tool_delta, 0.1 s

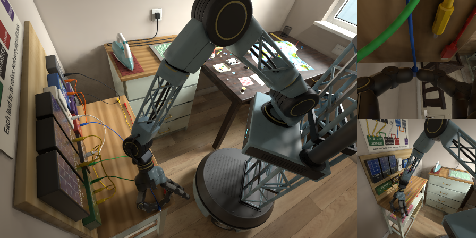R 0 755 197, 33 78 -53, 89 -7 45, 4, tips 0 -18 157, 30 112 167, 0 10 160, -30 113 167. Base. Camera 1519, 8 75 66, 99 -10 0

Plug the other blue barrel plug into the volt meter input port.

R490501488500500500496t500507497i500495504m500490495r500493504
